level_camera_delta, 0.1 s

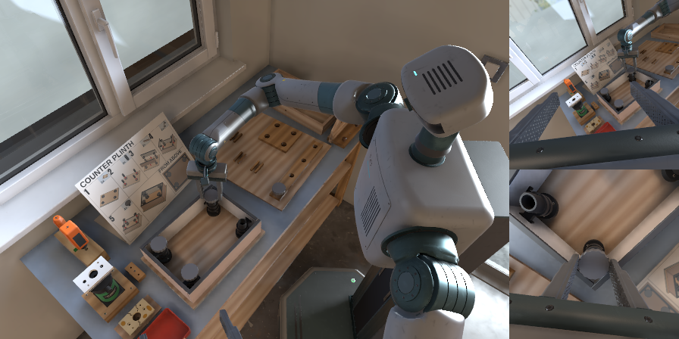R -155 1077 734, 0 100 0, -100 0 9, 55. L -117 659 164, -41 41 82, 91 21 35, 128. Base. Camera 1205, 0 78 62, 100 0 0

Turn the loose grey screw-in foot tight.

R500501500500580500495 L500500500500500500500 B500500500
